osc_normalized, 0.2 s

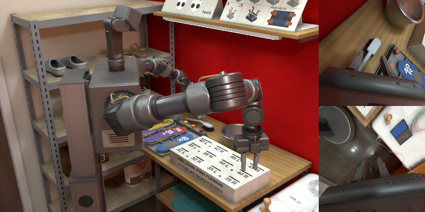R 503 -280 1024, 0 0 -100, 100 0 0, 32. L 509 630 812, 37 -53 -76, -56 -78 27, 50. Base. Camera 121 -1336 1722, 6 92 -39, 100 -8 -4

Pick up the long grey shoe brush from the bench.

[0.000, 0.000, 0.000, 0.000, 0.000, 0.000, 0.42, 0.003, 0.005, -0.018, 0.220, -0.037, -0.252, 0.08, 0.000, 0.000, 0.000]
